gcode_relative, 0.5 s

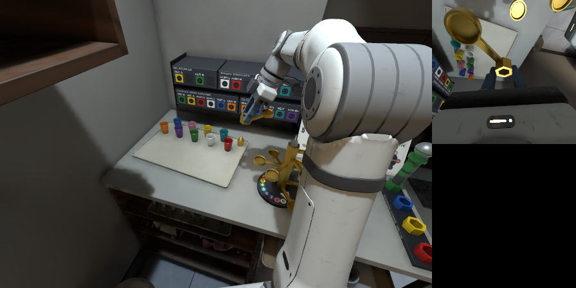R 551 -20 289, 5 41 -91, -99 10 -1, 33. Base. Head -6 39. Camera 9 141 621, 77 -8 -63, -11 -99 0

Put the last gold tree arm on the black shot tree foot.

G91 G1 X-69.1 Y-104.6 Z16.6 A0.3 B0.0 C10.0 S0.7
